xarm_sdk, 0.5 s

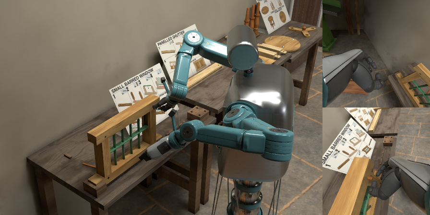R 478 -93 274, 79 5 -61, -34 -79 -51, 9, tips 17 30 106, 18 65 108, 7 43 74. L 357 405 411, 51 -58 -63, -53 -79 30, 9, tips 18 -30 106, 18 -64 108, 6 -44 74. Base. Camera -39 1636 1387, 23 -82 -52, -96 -27 0
right.set_servo_cartesian([477.7, -92.9, 274.2, -140.5, -37.4, -49.7])
right.set_gripper_position(80)
right.move_thumb(17.4, 30.0, 106.3)
right.move_index(17.6, 64.6, 108.1)
right.move_middle(6.5, 43.4, 73.7)
left.set_servo_cartesian([357.5, 405.1, 411.1, 154.6, -45.5, -15.1])
left.set_gripper_position(80)
left.move_thumb(17.9, -29.8, 106.2)
left.move_index(18.0, -64.1, 108.0)
left.move_middle(5.9, -43.6, 74.4)
base.move(0.0, 0.0, 0.0)

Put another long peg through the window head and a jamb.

right.set_servo_cartesian([466.6, -88.4, 273.9, -140.5, -37.4, -49.6])
right.set_gripper_position(78)
right.move_thumb(17.3, 29.9, 106.3)
right.move_index(17.6, 63.7, 107.3)
right.move_middle(6.5, 43.4, 73.4)
left.set_servo_cartesian([357.3, 404.8, 411.2, 154.6, -45.5, -15.1])
left.set_gripper_position(79)
left.move_thumb(18.3, -30.1, 106.2)
left.move_index(18.0, -63.9, 107.9)
left.move_middle(6.3, -43.4, 74.9)
base.move(0.3, 0.1, 0.0)
